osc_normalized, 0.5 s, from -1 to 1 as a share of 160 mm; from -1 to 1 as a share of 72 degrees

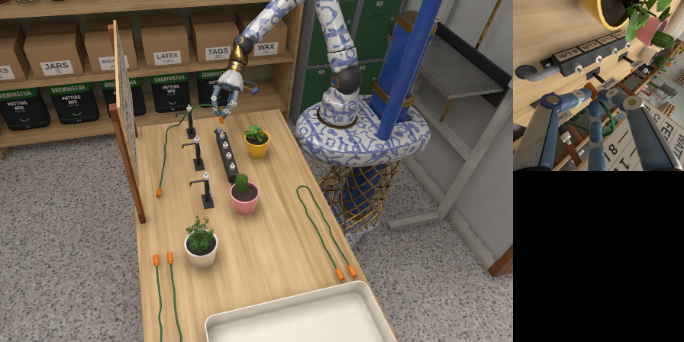R 521 7 132, 46 60 -65, 41 51 76, 11, tips 0 -21 147, 9 1 146, -10 0 146. Base. Camera 752 1067 953, -23 -66 -71, -96 28 5

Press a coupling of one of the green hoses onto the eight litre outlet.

[-0.001, 0.069, -0.083, -0.017, -0.025, 0.023, 1.00, 0.000, 0.000, 0.000, 0.000, 0.000, 0.000, 0.000, 0.000, 0.000, 0.000, 0.000, 0.000]
